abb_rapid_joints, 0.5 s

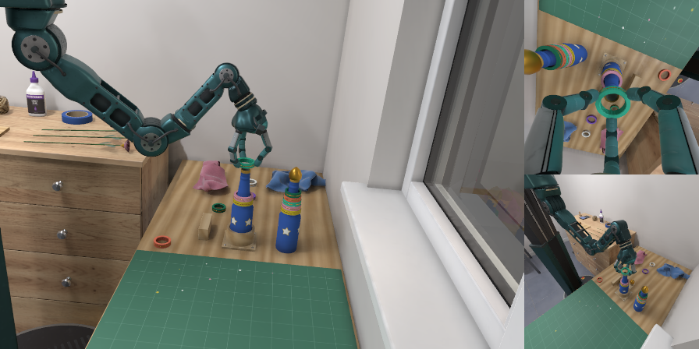R joints 22 43 97 -15 -101 -165, 549 -223 268, 0 0 -100, -70 71 0, 47, tips 0 -30 152, 29 17 152, -27 16 152. Torso joints 655. Base. Camera -141 -1241 759, 54 74 -40, 82 -56 9
MoveAbsJ [22.2,42.7,96.9,-15.3,-101.5,-164.9], vmax, fine, tool0;
g_MoveTo 47.4;
Set_thumb [0.0,-30.3,151.8];
Set_index [29.5,17.0,152.0];
Set_middle [-27.5,15.9,152.3];
Set_torso [654.6];
Set_base [0.0,0.0,0.0];

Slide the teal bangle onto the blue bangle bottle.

MoveAbsJ [22.3,41.1,95.3,-14.7,-98.6,-163.9], vmax, fine, tool0;
g_MoveTo 32.8;
Set_thumb [0.0,-24.1,149.8];
Set_index [20.5,13.0,149.0];
Set_middle [-17.5,11.9,149.2];
Set_base [0.3,0.0,0.0];
